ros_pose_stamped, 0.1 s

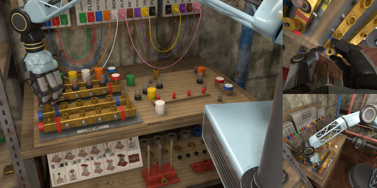R 633 657 114, -3 -4 -100, -67 -74 5, 40, tips 0 -33 175, 30 10 178, 0 30 178, -30 10 178. Camera -328 396 630, 88 -7 -48, -9 -100 -2
pose: {position: {x: 0.6328, y: 0.6571, z: 0.1140}, orientation: {x: 0.932, y: -0.362, z: -0.008, w: 0.025}}
gripper: {position: 0.0397}
thumb: {thumb_x: 0.0000, thumb_y: -0.0326, thumb_z: 0.1755}
index: {index_x: 0.0303, index_y: 0.0102, index_z: 0.1779}
middle: {middle_x: 0.0000, middle_y: 0.0305, middle_z: 0.1776}
ring: {ring_x: -0.0303, ring_y: 0.0104, ring_z: 0.1784}

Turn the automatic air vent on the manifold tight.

pose: {position: {x: 0.6327, y: 0.6572, z: 0.1141}, orientation: {x: 0.931, y: -0.363, z: -0.008, w: 0.025}}
gripper: {position: 0.0217}
thumb: {thumb_x: 0.0000, thumb_y: -0.0246, thumb_z: 0.1755}
index: {index_x: 0.0303, index_y: 0.0105, index_z: 0.1776}
middle: {middle_x: 0.0000, middle_y: 0.0174, middle_z: 0.1736}
ring: {ring_x: -0.0303, ring_y: 0.0108, ring_z: 0.1783}
